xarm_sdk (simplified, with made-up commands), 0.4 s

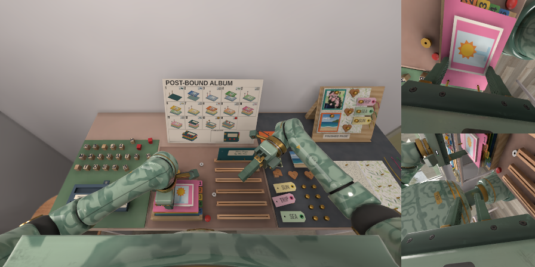R 301 -134 972, -58 74 -34, 17 -29 -94, 26. L 272 103 878, 0 1 -100, -100 0 0, 75. Base. Head 0 54. Camera 107 0 1472, 58 0 -81, 0 -100 0
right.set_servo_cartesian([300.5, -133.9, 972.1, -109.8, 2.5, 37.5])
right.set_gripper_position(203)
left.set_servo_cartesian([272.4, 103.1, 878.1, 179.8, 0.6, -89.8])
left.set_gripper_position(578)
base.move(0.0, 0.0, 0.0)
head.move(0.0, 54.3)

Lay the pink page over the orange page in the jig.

right.set_servo_cartesian([300.5, -133.9, 972.0, -109.8, 2.5, 37.4])
left.set_servo_cartesian([271.6, 103.0, 874.8, 179.8, 0.7, -89.9])
left.set_gripper_position(678)
head.move(0.1, 54.3)
